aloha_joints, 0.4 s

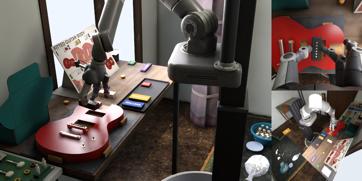R joints 31 53 62 131 98 -57 40, 503 161 123, 30 0 -95, -24 -97 -8, 29, tips 0 -28 175, 30 94 176, 0 25 177, -30 98 175. Torso joints 841. Base. Camera -62 1448 855, 24 -86 -45, -97 -25 -3
[0.533, 0.931, 1.089, 2.283, 1.714, -0.987, 0.693, 0.19, 0.000, -0.028, 0.175, 0.030, 0.094, 0.176, 0.000, 0.025, 0.177, -0.030, 0.098, 0.175, 0.841, 0.000, 0.000, 0.000]

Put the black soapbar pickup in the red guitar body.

[0.319, 1.011, 1.062, 2.096, 1.941, -1.094, 0.574, 0.09, 0.000, -0.011, 0.170, 0.030, 0.094, 0.176, 0.000, 0.000, 0.168, -0.030, 0.097, 0.176, 0.841, 0.000, 0.000, 0.000]
